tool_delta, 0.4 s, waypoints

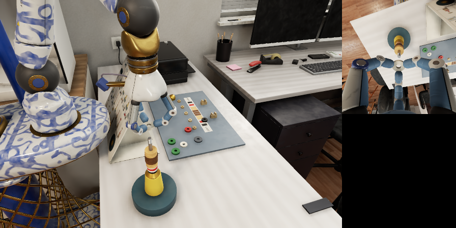R -57 324 412, 0 100 0, 49 0 87, 23, tips 0 -20 132, 17 9 132, -17 9 132. Base. Camera 607, -1 57 82, 100 1 0

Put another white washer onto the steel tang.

R501501522500500499485t500502499i497498498m503498498 B500500500
